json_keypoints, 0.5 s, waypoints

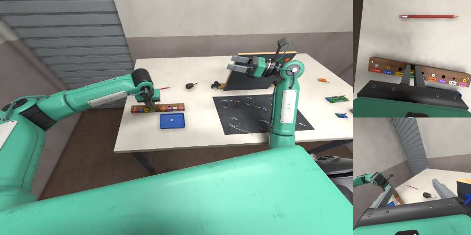R 567 -361 244, 62 78 -7, 76 -62 -19, 110. L 578 31 37, 26 -3 -97, -13 -99 0, 11. Camera 125 -16 532, 56 -12 -82, -20 -98 0
{"right": {"points": [492.6, -454.9, 252.0, 516.8, -320.7, 255.6, 616.2, -400.9, 231.5]}, "left": {"points": [547.3, 34.9, 152.5, 576.4, 15.8, 36.7, 580.3, 46.1, 36.7]}}

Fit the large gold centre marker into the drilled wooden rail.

{"right": {"points": [492.8, -455.1, 251.9, 517.0, -320.8, 255.4, 616.4, -401.1, 231.4]}, "left": {"points": [547.5, 35.1, 151.2, 575.5, 8.7, 35.3, 581.4, 53.9, 35.4]}}
